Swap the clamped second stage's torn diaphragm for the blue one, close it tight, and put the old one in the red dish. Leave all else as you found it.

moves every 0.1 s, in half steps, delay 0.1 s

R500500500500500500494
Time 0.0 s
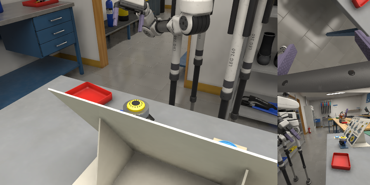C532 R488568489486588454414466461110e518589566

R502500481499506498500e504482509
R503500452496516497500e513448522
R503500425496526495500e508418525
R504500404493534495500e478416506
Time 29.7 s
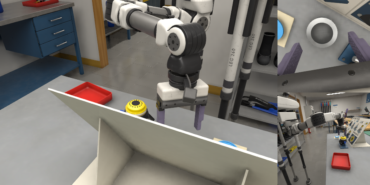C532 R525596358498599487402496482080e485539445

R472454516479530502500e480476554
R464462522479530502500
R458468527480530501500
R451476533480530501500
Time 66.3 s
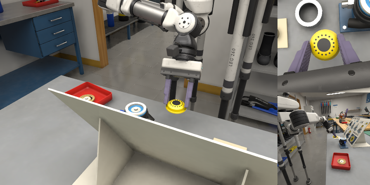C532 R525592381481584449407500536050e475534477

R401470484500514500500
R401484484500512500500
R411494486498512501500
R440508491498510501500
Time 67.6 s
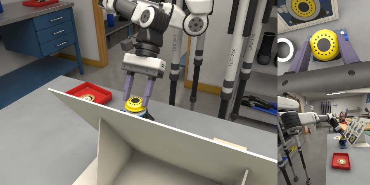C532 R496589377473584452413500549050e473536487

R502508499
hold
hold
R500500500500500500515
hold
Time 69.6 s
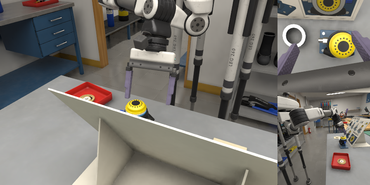C532 R508583369486592463402493519100e477533471

R546510466518468500500
R545514469518468500500
R542518473520468499500
R536524478520470499500
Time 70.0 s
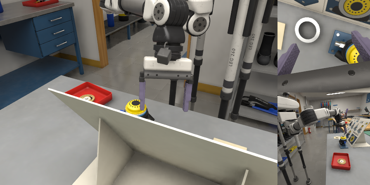C532 R516585363493596472400492497100e479534460

R531528481518470500500
R526532485518468500500
R523536489518468500500
R518542491518468500500
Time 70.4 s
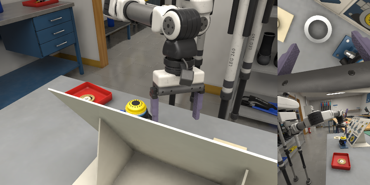C532 R523591359498599485404494473100e484537448

R511546495516470501500
R506546499513476500500
R504540500511482499500
R502524499
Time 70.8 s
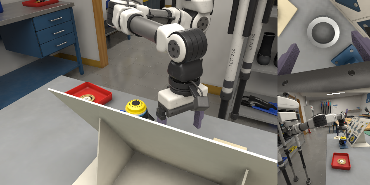C532 R526601358500600498412499453100e487542441

hold
hold
hold
R500500500
R500504500500498500488
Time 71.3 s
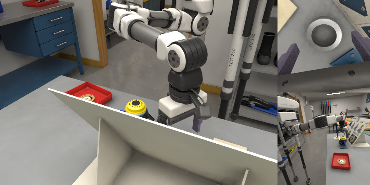C532 R526604358500600500414500449100e487544439

R500518500
R498532501
R498536501
R500534500
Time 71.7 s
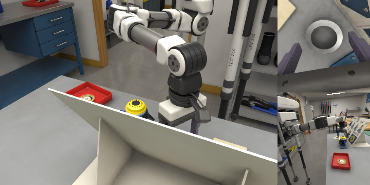C532 R526607358500600500414500448088e487546439

R500526500
R500518500
hold
R500504500
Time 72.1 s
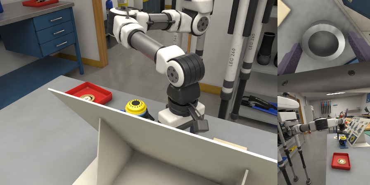C532 R526613358500600500414500448088e487549439

R500500500500502500477
R500500500
hold
hold
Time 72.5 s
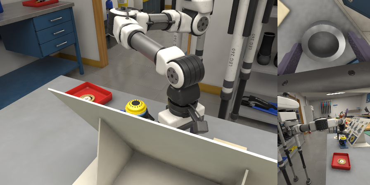C532 R526613358500600500414500449088e487549439

hold
hold
hold
hold
R500474500500488500500
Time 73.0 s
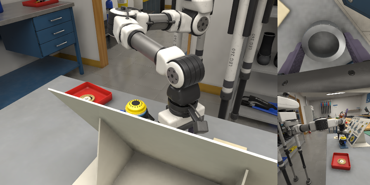C532 R526613358500600500414500449074e487549439

R500444500500478500500
R498426501498470501500
R498422501498464501500
R494426505500462500500
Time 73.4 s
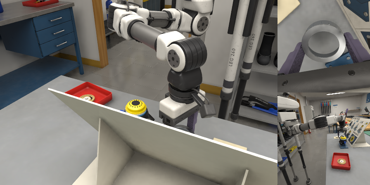C532 R526602358500600500424500435074e487544440

R487432511500462500500
R477444516500462500500
R469452519500462500500
R461464526500462500500
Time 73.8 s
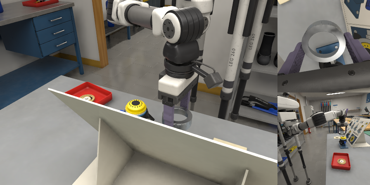C532 R521587361500600500448500414074e486538444

R453474532500462500500
R446484540500462500500
R439490543500462500500
R435494545500462500500
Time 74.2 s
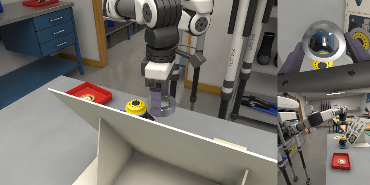C532 R510583369500600500475500403074e481538453

R435500545500462500500
R443512539499462503500
R455524531501464502500
R475532517500472500500
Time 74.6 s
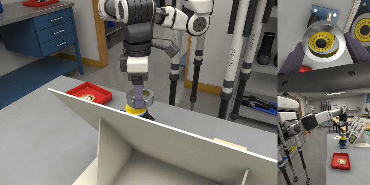C532 R498585377500600500502500400074e476542463

R489532505500484500500
R500520500500492500500
hold
hold
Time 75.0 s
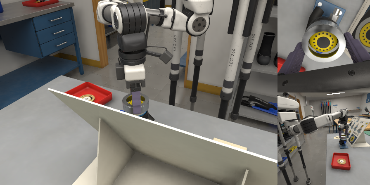C532 R497590378500600500511500401074e475545465

hold
R500502500
R500506500
R498508501
R498510501
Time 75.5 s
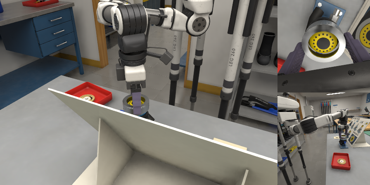C532 R497591378500600500510500401074e475545465

R500510500
R500510500
R500510500
R500510500
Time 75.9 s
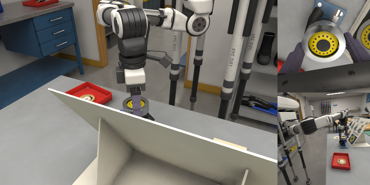C532 R497593378500600500510500401074e475546465

R500508500
R500508500
R500508500
R500504500
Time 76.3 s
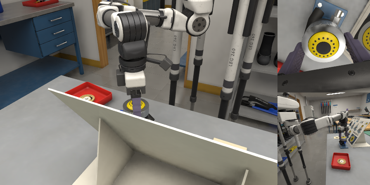C532 R497594378500600500510500401074e474547465

hold
hold
R500504500500544500500
R500504500500586500500
R500504500500604500500
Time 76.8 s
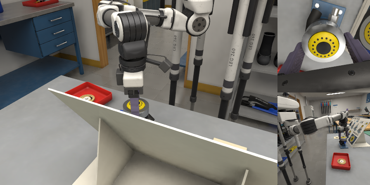C532 R497594378500600500489500401074e474546465

R500504500502606499500
R500504500502606499500
R500504500502606499500
R500504500504606498500
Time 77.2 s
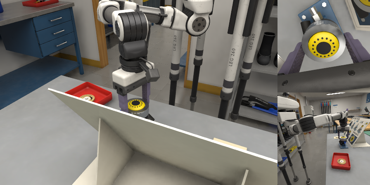C532 R497594378499600499424499436074e475543466

R500504500504606498500
R499504498503604496500e504488498
R501504497501604497500
R499504498501606497500
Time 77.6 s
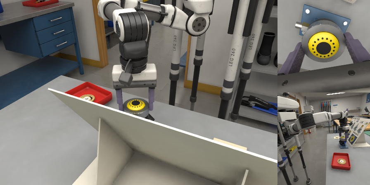C532 R497594378499600500400499507074e476538466

R499504498501606497500
R499504498501606497500
R499504498501606497500
R499504498501606497500e503492501
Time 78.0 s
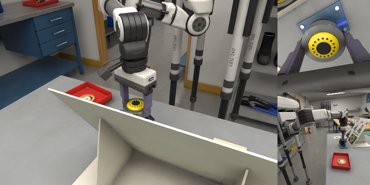C532 R497594378500600500441499581074e478532466

R499504498502606499500e496514500
R499504498502606499500
R499504498502606499500
R497504499502606499500e498504501
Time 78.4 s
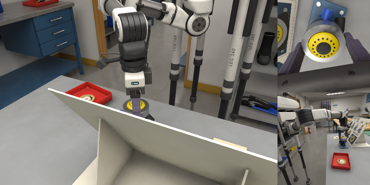C532 R497595378500600500504500600074e478533466

R498504501502606499500e496512500
R498504501502604499500
R500504500504598498500
R500504500504562498500
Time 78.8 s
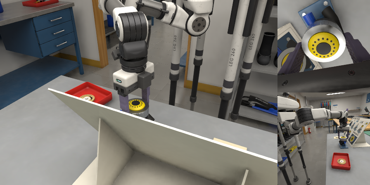C532 R497595378500600499572501569074e478532467

R500504500504524498500
hold
hold
R500500500500500500500
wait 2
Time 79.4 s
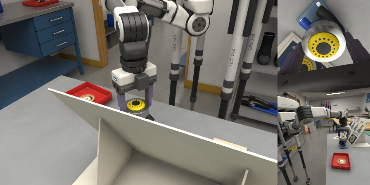C532 R497595378499600499584501554074e479529467

hold
R500502500502498499511
R500504500501488497500
R500504500501452497500
R500504500500412500500
R500500500500392500500
